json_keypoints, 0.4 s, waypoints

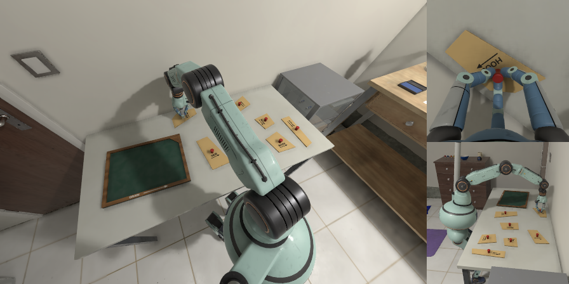R 623 -145 24, 1 0 -100, -2 100 0, 11, tips 0 -14 147, 12 7 147, -11 7 147. Base. Camera 25 161 680, 40 -38 -83, -69 -72 0
{"arm": {"points": [622.2, -144.4, 143.6, 623.3, -160.2, 23.7, 622.7, -129.5, 23.6], "thumb": [0.0, -13.6, 147.3], "index": [11.6, 6.9, 147.1], "middle": [-11.1, 6.7, 147.3]}, "base": [0.0, 0.0, 0.000]}

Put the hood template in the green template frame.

{"arm": {"points": [621.6, -143.7, 159.7, 622.7, -165.7, 39.8, 622.1, -122.6, 39.6], "thumb": [0.0, 12.2, 128.8], "index": [-20.3, -11.5, 119.6], "middle": [19.7, -11.7, 119.6]}}
